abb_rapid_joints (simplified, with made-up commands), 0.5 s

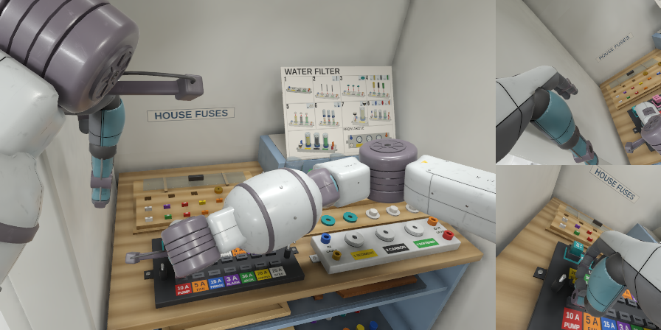R joints 104 2 -97 96 35 -101 114, 677 226 33, 15 1 -99, 93 -34 13, 0, tips 24 46 132, 29 67 135, 9 55 79. L joints 79 72 -14 134 68 -95 38, 574 359 410, 25 9 -96, -97 9 -24, 119, tips 22 14 152, 30 -130 154, 6 -130 154. Torso joints 453. Base. Camera 132 362 650, 75 -41 -52, -44 -90 7
T_ROB_R: MoveAbsJ [103.9,2.3,-97.1,96.1,35.4,-100.6,114.4], v10, fine, tool0;
T_ROB_R: g_MoveTo 0.0;
T_ROB_R: Set_thumb [23.8,46.2,132.3];
T_ROB_R: Set_index [28.7,66.6,135.4];
T_ROB_R: Set_middle [8.9,55.5,79.1];
T_ROB_L: MoveAbsJ [78.6,71.7,-13.8,133.9,67.8,-94.8,38.2], v10, fine, tool0;
T_ROB_L: g_MoveTo 119.0;
T_ROB_L: Set_thumb [21.5,13.7,151.9];
T_ROB_L: Set_index [29.9,-129.7,153.6];
T_ROB_L: Set_middle [5.8,-130.2,154.5];
Set_torso [452.8];
Set_base [0.0,0.0,0.0];

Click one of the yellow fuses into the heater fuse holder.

T_ROB_R: MoveAbsJ [104.4,2.8,-96.0,96.9,35.9,-100.7,113.6], v30, fine, tool0;
T_ROB_R: g_MoveTo 7.6;
T_ROB_R: Set_thumb [23.7,35.8,133.4];
T_ROB_R: Set_index [26.7,78.2,135.5];
T_ROB_R: Set_middle [8.9,54.5,85.1];
T_ROB_L: MoveAbsJ [78.7,71.6,-13.8,133.9,67.8,-94.9,38.2], v10, fine, tool0;
